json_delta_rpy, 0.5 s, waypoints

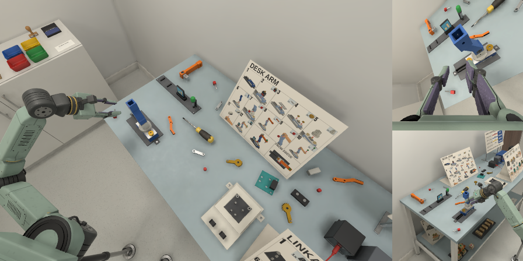R 696 95 191, 58 -33 -74, -79 -45 -42, 36. Base. Camera 350 -393 795, 47 18 -86, 27 -96 -5

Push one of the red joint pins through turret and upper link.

{"arm": {"position": {"x": 17.8, "y": 46.4, "z": -38.1}, "rotation": {"roll": 29.8, "pitch": 7.9, "yaw": -27.7}}, "base": {"forward": 0.6, "left": 0.3, "turn_left": 0.0}}
